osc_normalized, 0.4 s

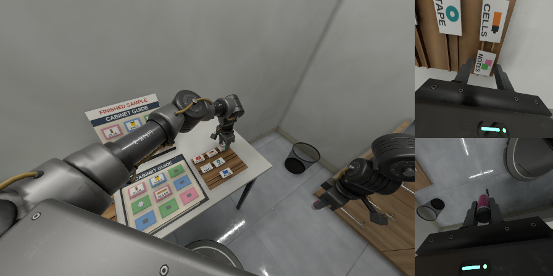R 410 -330 104, 0 0 -100, -71 71 0, 25. L 645 75 25, -1 -1 -100, 72 70 -1, 49. Base. Head 16 47. Camera 127 22 639, 66 19 -73, 28 -96 0

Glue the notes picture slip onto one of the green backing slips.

[0.000, 0.000, 0.000, 0.000, 0.000, 0.000, 1.00, -0.001, -0.004, -0.011, 0.000, 0.000, 0.000, 0.39, 0.000, 0.000, 0.000, 0.000, 0.000]
